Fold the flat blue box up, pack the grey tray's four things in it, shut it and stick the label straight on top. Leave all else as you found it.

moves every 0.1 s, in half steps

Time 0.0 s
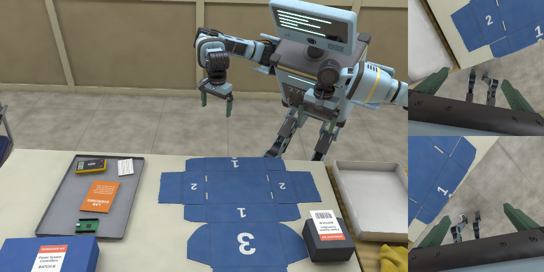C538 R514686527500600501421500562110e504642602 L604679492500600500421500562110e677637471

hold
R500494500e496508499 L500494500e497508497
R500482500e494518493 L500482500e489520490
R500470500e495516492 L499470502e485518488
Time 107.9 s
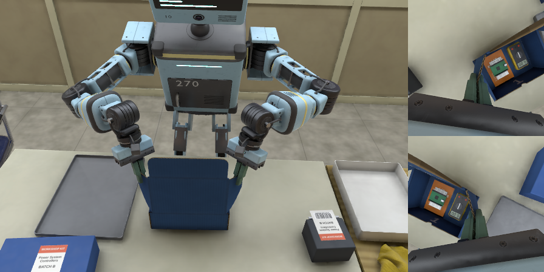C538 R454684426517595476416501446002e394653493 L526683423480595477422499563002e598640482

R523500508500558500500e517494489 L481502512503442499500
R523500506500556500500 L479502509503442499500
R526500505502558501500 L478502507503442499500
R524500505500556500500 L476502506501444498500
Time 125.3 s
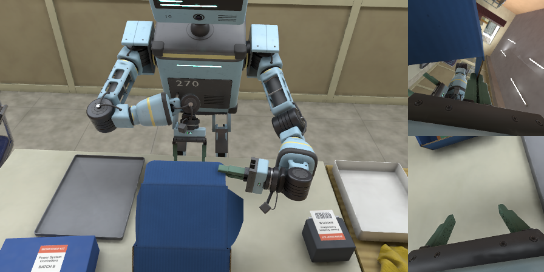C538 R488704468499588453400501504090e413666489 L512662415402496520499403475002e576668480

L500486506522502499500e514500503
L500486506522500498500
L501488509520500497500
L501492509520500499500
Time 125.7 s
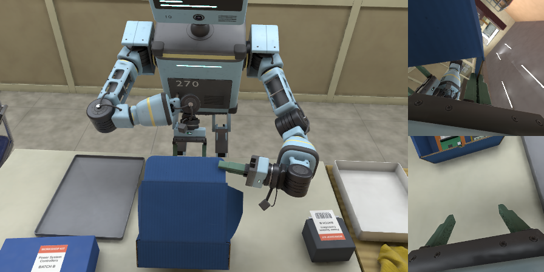C538 R488704468499588453400501504090e413666489 L512659416402494519498408462002e579669481

L500492511522502499500
L500492511522502499500
L501494513519500501500
L500498517519500501500
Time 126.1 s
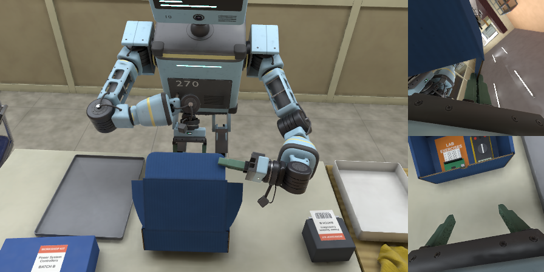C538 R488704468499588453400501504090e413666489 L512658419402492518497416446002e582672483

L501502520521500501500
L500504523521500501500
L501508526520502499500
L501510526518502498500
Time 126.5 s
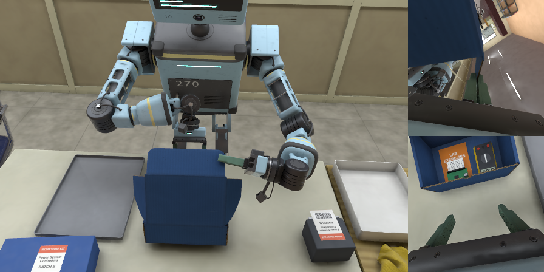C538 R488704468499588453400501504090e413666489 L512659424402489517497425433002e586677487

L500510528515502499500
L502510530515502499500
L502508529511500500500
L502508530509500499500
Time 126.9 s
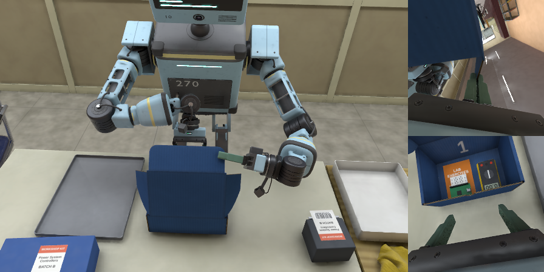C538 R488704468499588453400501504090e413666489 L512661430402487516497432426002e591682492

L502506530509500499500
L500504528507502498500
L500502517504502500500
hold
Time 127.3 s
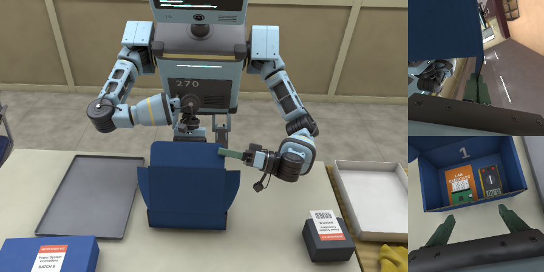C538 R488704468498588453400501504090e413666489 L512662435402486516497436423002e595685496

L499502502501500498500
hold
L500502500
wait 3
L499502497
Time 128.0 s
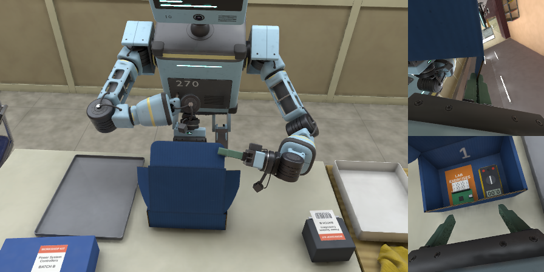C538 R488704468498588453400501504090e413666489 L512662435402486516497436423002e595685496

hold
hold
hold
R471502468511500500483
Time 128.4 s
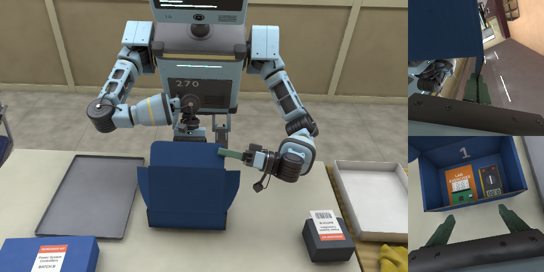C538 R488705467499589454400501504090e413666489 L512662435402486516497436423002e594685495

R442506436522502499500
R432518424523504500500 L498502499
R441536427520502499500
R462564441511500500500e480512514
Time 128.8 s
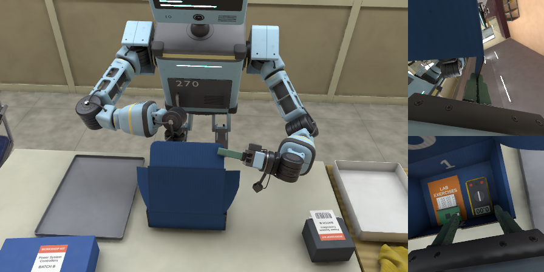C538 R475710452498595469400500506073e403665492 L512662435402486516497436424002e594685495

R477582458e494524511
R491558478500500500500e500520506 Le507494498
hold
hold
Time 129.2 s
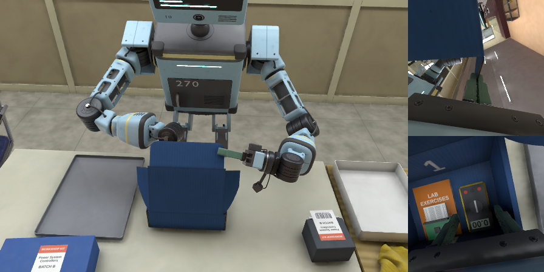C538 R473720448498595469400500506073e402668493 L512662435402486516497436424002e595685495

hold
R499514497
R498530493
R498536493
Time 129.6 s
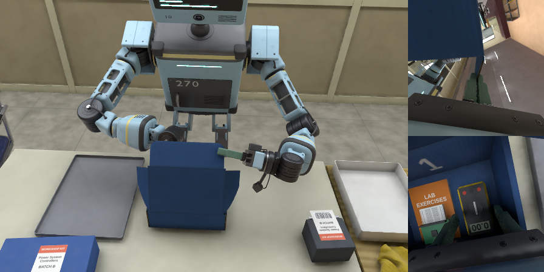C538 R473724447498595469400500506073e403669494 L512662435402486516497436424002e595685495

R498532493
R500520496
hold
hold
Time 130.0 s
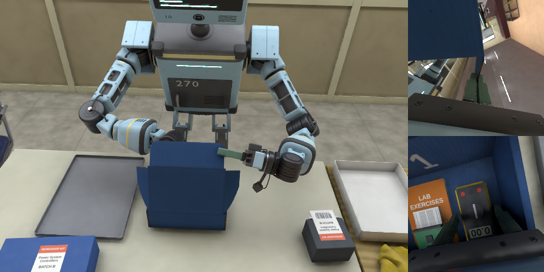C538 R473728446498595469400500506073e403671494 L512662435402486516497436424002e595685495

R498500499500500500482
hold
hold
hold
hold
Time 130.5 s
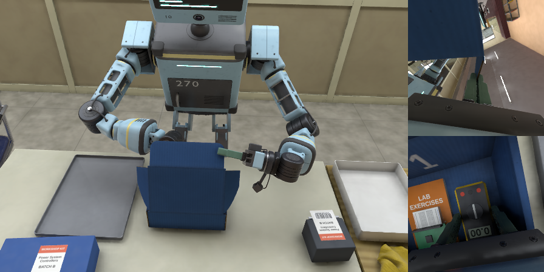C538 R473728446498595469400500506063e403671495 L512662435402486516497436424002e595685495

R500496494
R499494485
R498494476
R498498476
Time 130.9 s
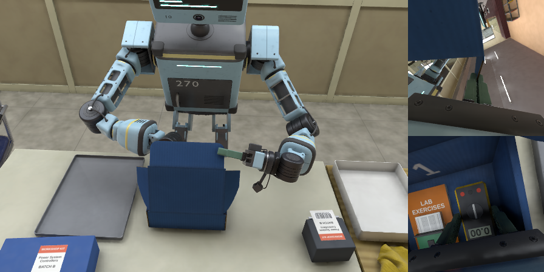C538 R472727443498595469400500506063e404671494 L512662435402486516497436424002e595685495

R497502480
R499506485500500500510
hold
hold
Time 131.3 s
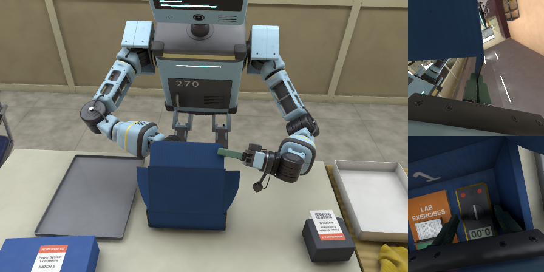C538 R472728440498595469400500506073e405671493 L512662435402486516497436424002e595685495

hold
R500496500
R508470503
R521444506500500500537e510472484
R553456507e538478478
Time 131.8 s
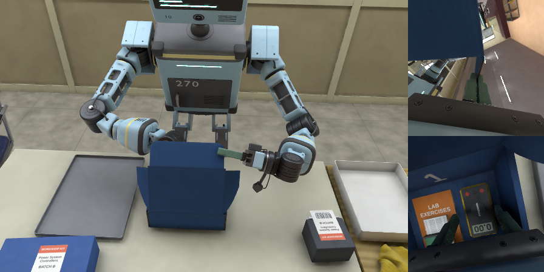C538 R474721441498595469400500506079e406668492 L512662435402486516497436424002e595685495

R583486505e571496475
R598502500e587504477
R594506498e587504483
R567520497
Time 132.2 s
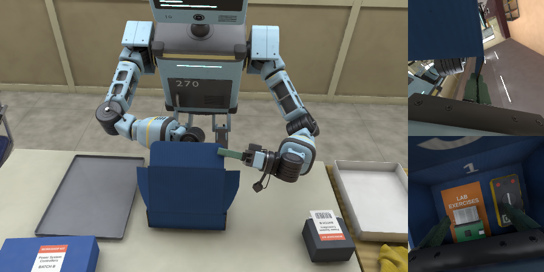C538 R493720441498595470400500506110e423668487 L512662435402486516497436424002e595685495

R536536496
R514540497
R505532498
R501524498
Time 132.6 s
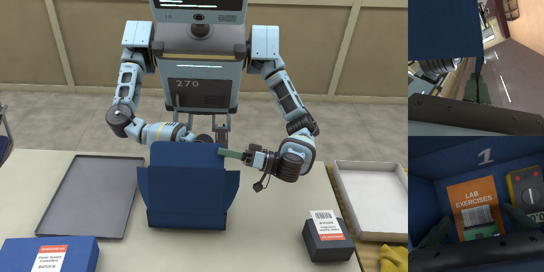C538 R498727440498595470400500506110e429671488 L512662435402486516497436424002e595684495

R498522499
hold
R498504499
hold
R500500500500500500484
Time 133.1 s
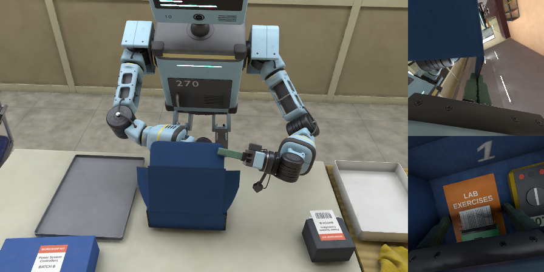C538 R498730440498595469400500506110e429673488 L512662435402486516497436424002e595684495

hold
hold
hold
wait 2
R498498495500500500490
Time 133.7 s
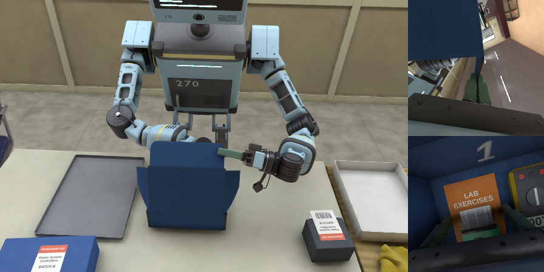C538 R498730440498595469400500506102e429673488 L512662435402486516497436424002e595684495

R498496489
R499496485
R501498485
R499502487
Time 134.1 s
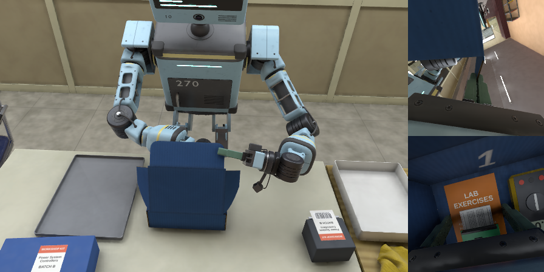C538 R498730437498595469400500506102e430672488 L512662435402486516497436424002e595684495

R500504489500500500510 L500502500501500498538
hold
hold
R500500500
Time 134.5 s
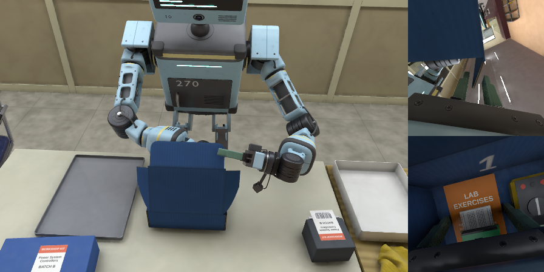C538 R498730436498595469400500506110e430672488 L512662435402487516496436423034e595684495

hold
hold
R499492504 L507500498
R499450519e484476492 L547506494494500498500
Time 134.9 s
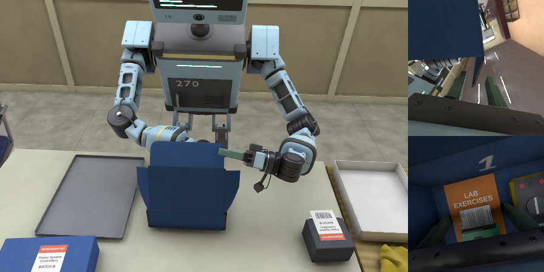C538 R497729437498595470400500506110e430672488 L514663435402488516496436424040e595684495

R498406533e473458486 L583514490488502493500
R494386540e471452485 L565514496474508484500
R484388543497496501460e467456490 L523514506462512475500
R453402540493484502460e437460498 L498512510455514471500
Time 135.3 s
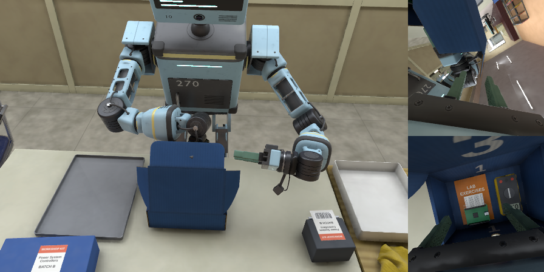C538 R495705446499594467400500503100e424662485 L525666434403505523482422440040e600679494

R421424541488474504460e404466512 L498512510453514470500
R404436541485468505460e387468524 L501514509453514470500
R400438540485466505461 L502512507453514470500
R398442539485464505500 L502514507456514469500
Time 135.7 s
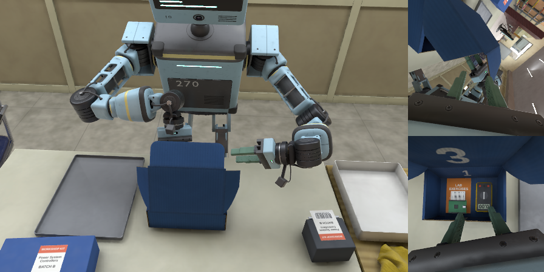C538 R475691454505590458402496479043e401655490 L525668436410535526458413473040e601672491

R398440535485464507500 L504510508455514471500
R400440510483462506500 L504510506453514470500
R406440476483460506500 L505512504453514470500
R420446439483462506500e430468562 L503512503455514471500
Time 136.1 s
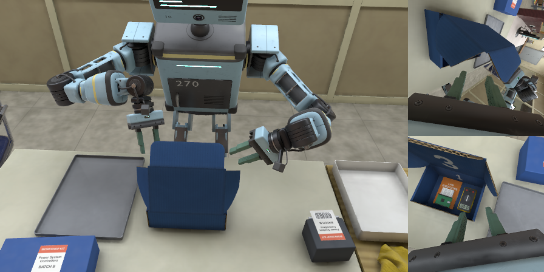C538 R457679455514586450411489456040e378649505 L526670437422559519440420503040e603666489

R437456417485466505500e457474542 L506510502455514471500
R465474440490480503500 L506510500453514470500
R487490478 L506510500453514470500
L506506502455514471500
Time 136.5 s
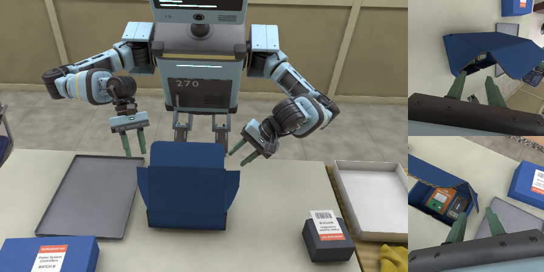C538 R448673444520582447419483444040e372646511 L527672438441581500426445538040e605661489

R501500503499500502500 L506504502455514471500e516478504
L504506500455514471500
L505504498453514472500
L507502498453514472500
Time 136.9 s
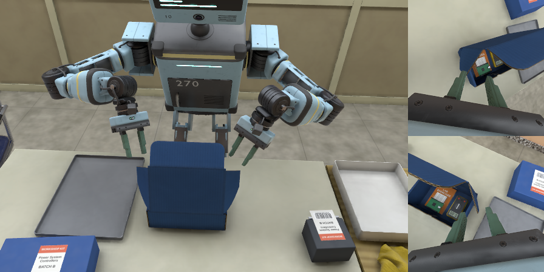C538 R448673444519582446419482444040e372645510 L528673437458587475423480560040e608657490

R500500500 L506502500455514471500
L504502500455514471500
L503500499457512473500
L503498499474508484500
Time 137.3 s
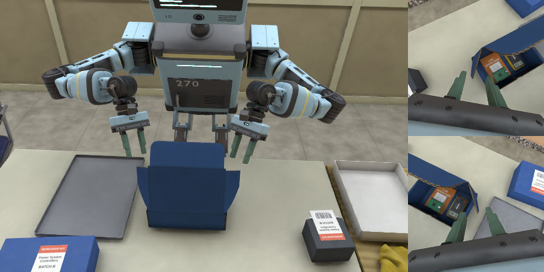C538 R448673444519582446419482444040e372645510 L529673437472583451428516568040e610656491

L500500500491502495500
L500500500
hold
hold
hold
